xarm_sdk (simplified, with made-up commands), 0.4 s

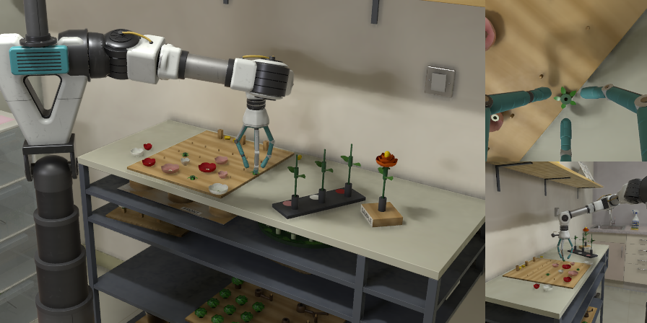R 264 -619 36, 0 0 -100, -61 -80 0, 45, tips 0 -29 199, 25 14 199, -25 14 199. Base. Camera -1778 -198 927, 91 -17 -39, -18 -98 1
arm.set_servo_cartesian([264.0, -618.8, 36.1, 179.7, 0.0, -37.3])
arm.set_gripper_position(217)
arm.move_thumb(0.0, -29.1, 199.2)
arm.move_index(24.7, 14.0, 198.9)
arm.move_middle(-24.9, 14.1, 199.4)
base.move(0.0, 0.0, 0.0)

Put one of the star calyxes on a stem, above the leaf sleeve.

arm.set_servo_cartesian([265.2, -619.2, 21.9, 179.8, -0.1, -37.4])
arm.move_thumb(0.0, -29.2, 199.1)
arm.move_index(24.8, 14.1, 198.8)
arm.move_middle(-25.0, 14.2, 199.3)
base.move(0.1, -0.1, 0.0)
